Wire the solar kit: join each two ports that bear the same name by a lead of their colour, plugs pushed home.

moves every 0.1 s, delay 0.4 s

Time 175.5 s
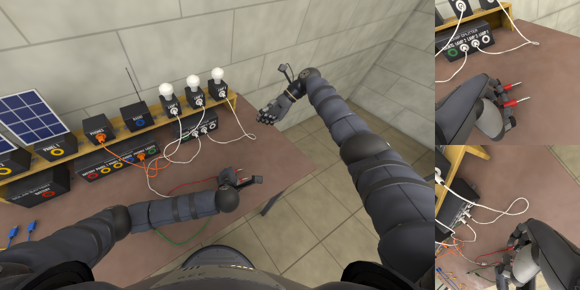C552 R538615375416525452510594533007t517531606i518563608m507544574r490540566l479539560e586580309 L516654327539591515536499407001t518465605i520443607m507455562r490457556l478458551e426620279 E500553

L455484498497484498500t502484490i502516489e477496490
L455483498497484498500t503482489i502517488
L455483498497484498500
L455483498497484498500t503480488i504520487
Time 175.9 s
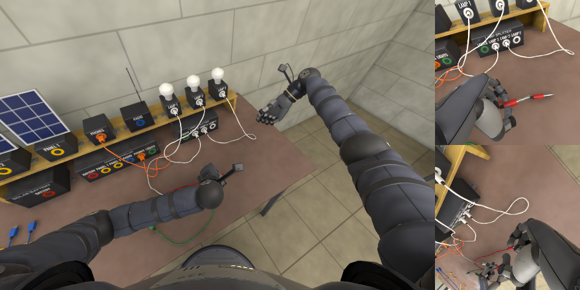C552 R539615375416525452510594533007t517531606i518562608m507544574r490540566l479539560e586580309 L500647326539590519554494416001t518465605i520443607m507455562r490457556l478458551e419619276 E500553

L455483499498484497500i504520488e477492490
L455483499498484497500e476490490
L455482499498485497500t502481489i504518488e477490489
L455483498498485497500t501483490i503516489e478490488
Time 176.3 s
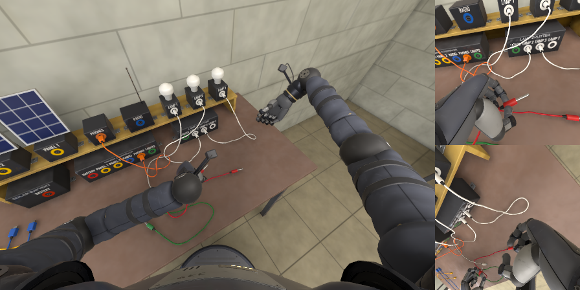C552 R539615375416525452510594533007t517531606i518563608m507544574r490540566l479539560e586580309 L480639326537590523572488432000t519465605i519443607m507455562r490457556l478458551e409618271 E500553

L455483498498484497500t501485492i503515491e479489488
L455483498498484497500t500490495i502511494r499499499l500500499e478486489
L456482499499484497500t501491496i502510495e472478492
L455483498499484497500l501500500e469473492
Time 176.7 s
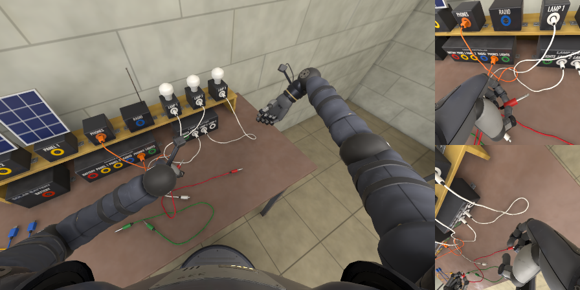C552 R539615375416525452510594533007t517531606i518563608m507544574r490540566l479539560e586580309 L458631326535589529586482453000t519465606i519444608m507455562r490457556l478458551e396613265 E500553

L455482499499484496500t501490495r500500501e472475488
L455483499499484496500e476477485
L455483498499485496500e473469484
L456483498500485497500e472465484
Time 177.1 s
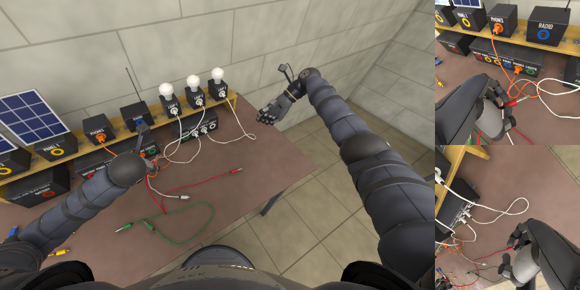C552 R539615375416525453510594533007t517531606i518562608m507544574r490540566l479539560e586580309 L438623325532588536594476475001t518466606i520444608m507455562r489457555l477458550e384604260 E500553

L459483499500485497500e474461485
L464486499500487497500e479464485
L473489499500490498500e487475488
L482493499500493499500
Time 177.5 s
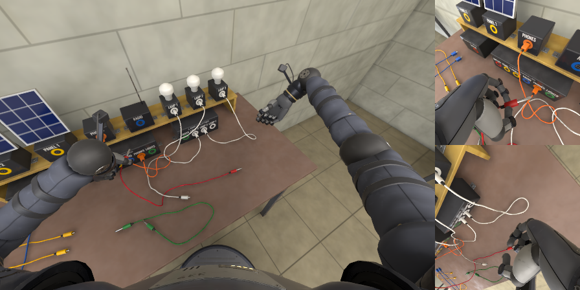C552 R539615375416525452510594533007t517531606i518563608m507544574r490540566l479539560e586580309 L419616325528587541595470498001t518466606i521444608m507455562r490457556l478458550e372591254 E500553

L491496500
L497499500
hold
hold
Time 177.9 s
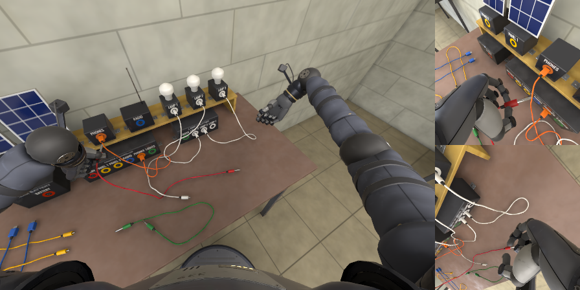C552 R539615375416525453510594533007t517531606i518563608m507544574r490540566l479539560e586580309 L406611325524586546593467513001t518466606i521444608m507455562r490457556l478458550e367581249 E500553

hold
hold
B500500505
B500500518
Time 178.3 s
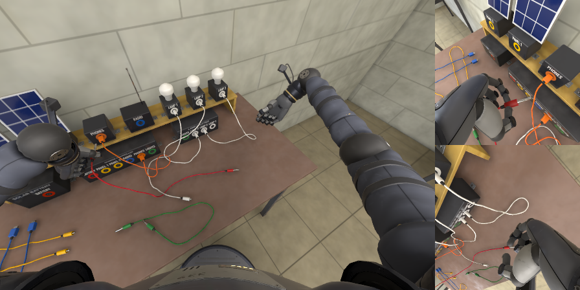C552 R539616375416525452510594533007t517531606i518563608m507544574r490540566l479539560e586580309 L403610325523585547593466516001t518466606i521444608m507455562r490457556l478458550e366580248 E500553

R499500500 L499500499 B500500536
R497499500500499500500 Lt502490495i499510493 B500500552
B500500562
R497499500 L498500499 B500500567
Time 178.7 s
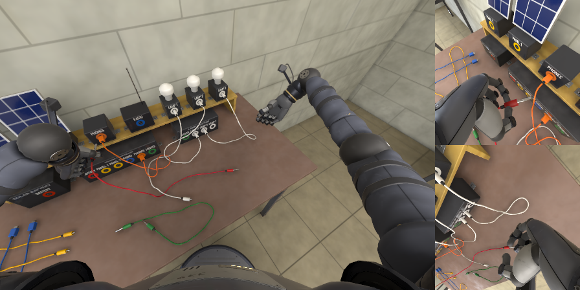C552 R539616375416525453510594533007t517531606i518563608m507544574r490540566l479539560e586580309 L403610325523586546593467516001t518466606i521444608m507455562r490457556l478458550e366580248 E500553

Lt502490495i502509495 B500500565
B500500558
B500500547
R502500499 B500500532
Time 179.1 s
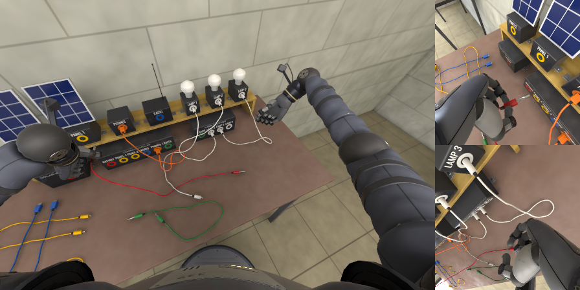C552 R538615375416525452509594533007t517531606i518562608m507544574r490540566l479539560e583580311 L403610325523586546593466516001t519466606i519444608m507455562r490457556l478458550e365579244 E500553

L501500501 B500500514
R503500500 L502500501
hold
R502500500
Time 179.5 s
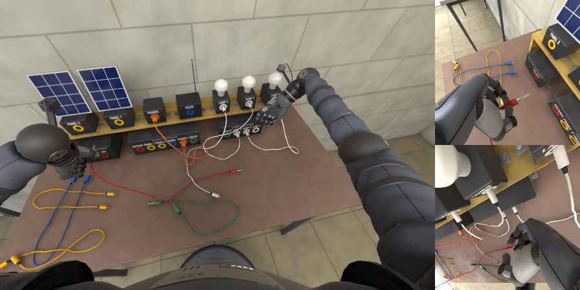C552 R538615375416525452509594533007t517531606i518562608m507544574r490540566l479539560e585580310 L403610325523585547593466516001t520466606i519444608m507455562r490457556l478458550e366579246 E500553

hold
hold
hold
hold
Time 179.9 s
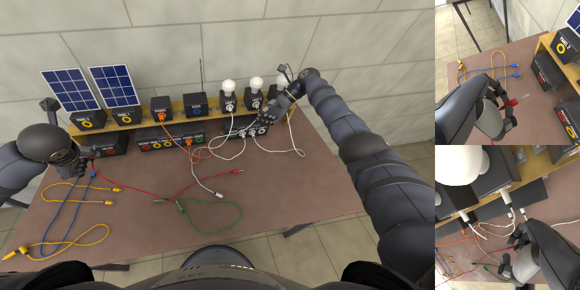C552 R538615375416525452509594533007t517531606i518563608m507544574r490540566l479539560e585580309 L403610325523585547593466516001t520466606i519444608m507455562r490457556l478458550e366580248 E500553

L497507502
L493517505
L488528509
L484536512
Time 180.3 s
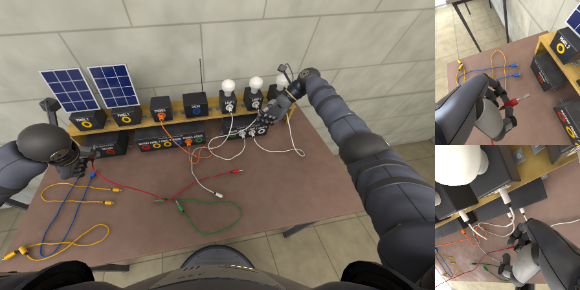C552 R539615375416525452509594533007t517531606i518563608m507544574r490540566l479539560e586580309 L403610325523585547593466516001t520466606i519444608m507455562r490457556l478458550e366580248 E500553

L482540513t500489495i502511493
L482541513t500487494i502512492
L482542513t501485492i503514490e505511497
L482542513t502483491i503516489
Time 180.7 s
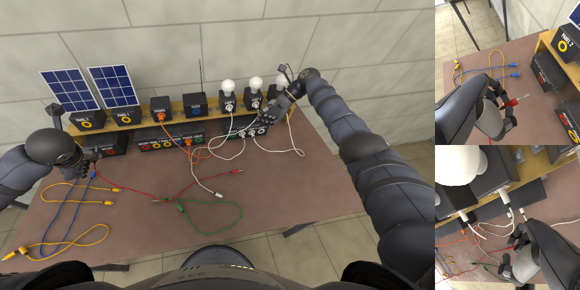C552 R539615375416525452509594533007t517531606i518563608m507544574r490540566l479539560e586580309 L399619328523586546593466516001t520466606i519444608m507455562r490457556l478458550e367582245 E500553

L482541514t502481489i503518487
L483540515t502479488i504519486
L484535517501500500500
L487527519
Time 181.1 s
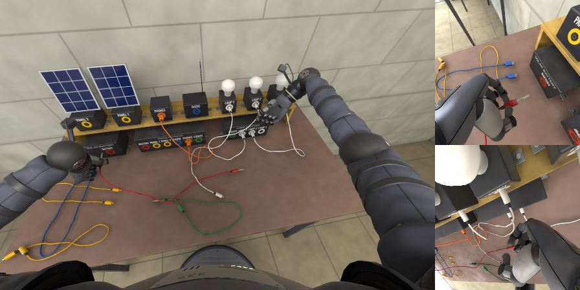C552 R539615375416525452509594533007t517531606i518563608m507544574r490540566l479539560e586580309 L392637334523586546593466516001t519465606i519444608m507455562r490457556l478458550e369587244 E500553

L491515519i504520485
L495505516
L498500509t502481489i504518487
Lt501485492i503515490r500500499
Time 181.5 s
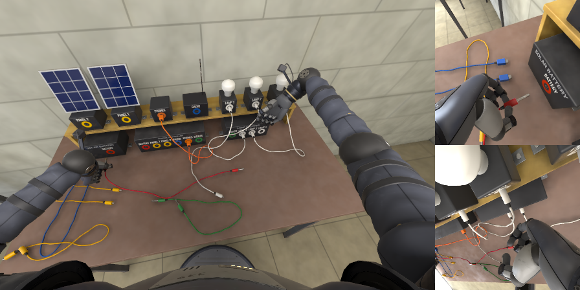C552 R539615375416525452509594533007t517531606i518562608m507544574r490540566l479539560e586580309 L385652339523585546593466516000t519465606i519444608m507455562r490457556l478458550e373594245 E500553

L500499500t501490495i502511493m500499499r500499499l500500499
Lt501491496i502510494m500500499
Ll500501500
L499499503496502499500m500500501l500500501
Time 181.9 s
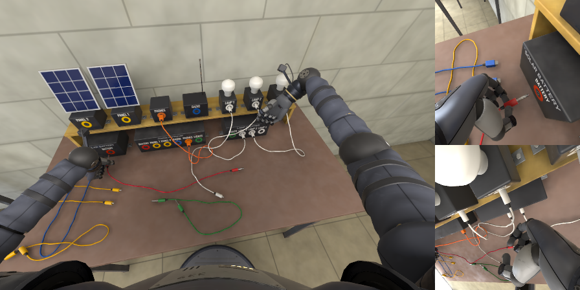C552 R539615375416525452509594533007t517531606i518563608m507544574r490540566l479539560e586580309 L383656346523585547593466515000t519465606i519444608m507455562r490457556l478458550e376597250 E500553

L499498506493505498500
L499498507493506498500
L499499506494505499500
L498499507
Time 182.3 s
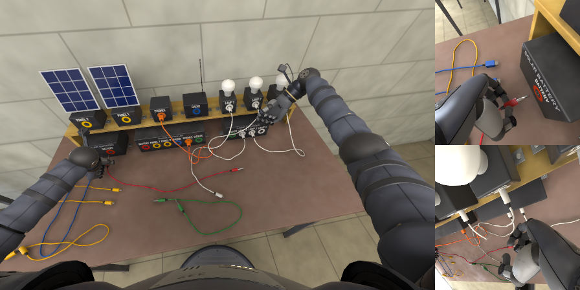C552 R539615375416525452509594533007t517531606i518563608m507544574r490540566l479539560e586580309 L383655346523585547593466515001t519466606i519444608m507455561r490456555l478458550e376597250 E500553

L498499507
L499500507
L499500506
L499500504
